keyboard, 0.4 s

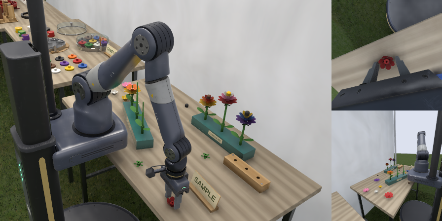R 78 851 825, 1 100 0, -50 0 87, 48. Base. Camera 876, 3 51 86, 100 -6 0

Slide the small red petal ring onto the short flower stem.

> f1 x3
